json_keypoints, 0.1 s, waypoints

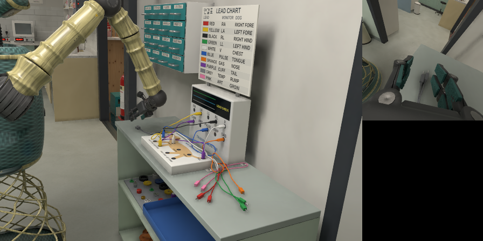R 662 70 846, -14 81 -57, 99 17 0, 54. Base. Camera 56 -1498 1328, 47 84 -29, 88 -47 4
{"arm": {"points": [677.9, -26.8, 915.1, 625.0, 64.2, 846.5, 698.2, 76.4, 846.5]}, "base": [0.0, 0.0, 0.000]}

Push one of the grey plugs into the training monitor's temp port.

{"arm": {"points": [692.2, -22.0, 885.0, 639.9, 69.3, 816.0, 713.9, 81.0, 816.2]}, "base": [0.1, 0.0, 0.001]}
